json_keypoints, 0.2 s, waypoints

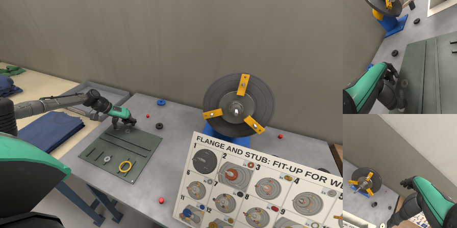R 473 -151 594, 0 0 -100, 100 0 0, 96, tips 15 -12 123, 21 106 124, 4 106 125, -13 107 122, -28 104 102. L 462 481 21, 0 0 -100, -64 77 0, 22, tips 16 -21 106, 17 -72 108, 6 -44 75, -10 -40 66, -21 -39 60. Base. Head 26 39. Camera 89 37 565, 68 33 -65, 43 -90 -1
{"right": {"points": [473.3, -151.2, 714.0, 415.2, -151.1, 594.1, 531.2, -151.1, 594.0], "thumb": [14.9, -12.0, 123.1], "index": [21.1, 105.6, 124.2], "middle": [3.9, 106.3, 125.3], "ring": [-12.5, 106.7, 121.6], "little": [-28.1, 104.4, 102.2]}, "left": {"points": [461.4, 480.9, 141.2, 448.4, 497.5, 21.2, 475.1, 465.5, 21.1], "thumb": [16.2, -21.4, 106.3], "index": [16.9, -72.4, 108.0], "middle": [6.2, -43.8, 74.5], "ring": [-9.6, -40.4, 65.8], "little": [-21.0, -38.9, 59.6]}, "base": [0.0, 0.0, 0.000], "head": [0.447, 0.684]}

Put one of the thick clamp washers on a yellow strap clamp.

{"right": {"points": [473.6, -151.3, 713.9, 415.5, -151.2, 593.9, 531.5, -151.2, 593.9]}, "left": {"points": [461.6, 481.0, 138.8, 448.3, 497.5, 18.8, 475.5, 465.6, 18.8], "thumb": [16.2, -21.3, 106.3], "middle": [6.2, -43.9, 74.5], "ring": [-9.7, -40.6, 65.8], "little": [-20.8, -38.8, 59.7]}}
